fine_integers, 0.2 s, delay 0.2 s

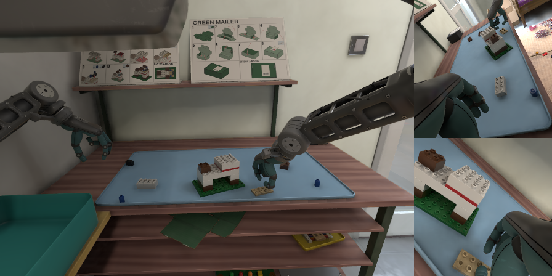R 306 -374 33, 0 0 -100, 97 23 0, 11, tips 17 28 106, 18 66 107, 6 44 74, -10 40 66. L 379 165 127, 0 0 -100, -30 95 0, 43, tips 15 -18 124, 24 -76 125, 7 -76 125, -10 -40 66. Base. Camera -257 -168 399, 94 -5 -34, -7 -100 -3
30582,-37362,3349,19478,24643,12,1127,1724,2829,10639,1770,6552,10749,629,4361,7404,-992,3980,6579,37942,16459,12679,4808,-31028,-27,4311,1508,-1792,12419,2355,-7583,12546,651,-7624,12524,-988,-4046,6569,0,0,0

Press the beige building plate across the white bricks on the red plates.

30555,-37377,1536,19481,24643,8,1138,1707,2893,10569,1767,6560,10748,599,4367,7447,-994,3962,6519,37925,16437,12676,4808,-31027,-23,4290,1499,-1814,12417,2283,-7593,12539,654,-7619,12528,-990,-4045,6578,-14,1,0
